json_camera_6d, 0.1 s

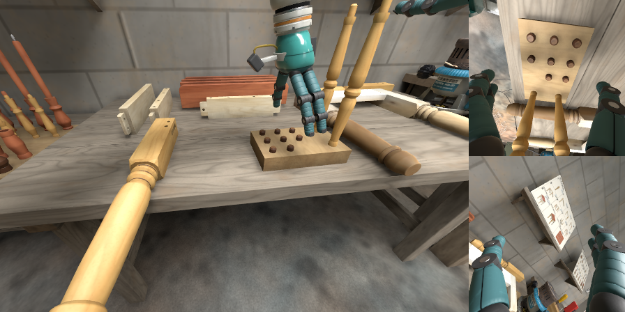R 332 -302 252, -1 -82 58, 42 -53 -74, 126, tips 0 -75 146, 12 74 147, -12 74 147. L 126 -90 373, 19 81 56, -21 -52 83, 126, tips 0 85 140, 12 -83 141, -12 -83 141. Base. Head -3 35. Camera 924, 0 -82 -58
{"right": {"position": [0.332, -0.302, 0.252], "rotation": [-0.908, -0.236, -0.347, 0.420, -0.525, -0.740], "gripper": 0.126, "thumb": [0.000, -0.075, 0.146], "index": [0.012, 0.074, 0.147], "middle": [-0.012, 0.074, 0.147]}, "left": {"position": [0.126, -0.090, 0.373], "rotation": [-0.959, 0.275, -0.067, -0.207, -0.519, 0.829], "gripper": 0.126, "thumb": [0.000, 0.085, 0.140], "index": [0.012, -0.083, 0.141], "middle": [-0.012, -0.083, 0.141]}, "base": [0.000, 0.000, 0.000], "head": [-0.047, 0.613]}

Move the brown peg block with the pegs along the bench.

{"right": {"position": [0.332, -0.302, 0.252], "rotation": [-0.908, -0.236, -0.347, 0.419, -0.526, -0.740], "gripper": 0.126, "thumb": [0.000, -0.075, 0.146], "index": [0.012, 0.074, 0.147], "middle": [-0.012, 0.074, 0.147]}, "left": {"position": [0.148, -0.093, 0.372], "rotation": [-0.959, 0.282, 0.030, -0.140, -0.565, 0.813], "gripper": 0.126, "thumb": [0.000, 0.085, 0.140], "index": [0.012, -0.083, 0.141], "middle": [-0.012, -0.083, 0.141]}, "base": [0.000, 0.000, 0.000], "head": [-0.045, 0.614]}
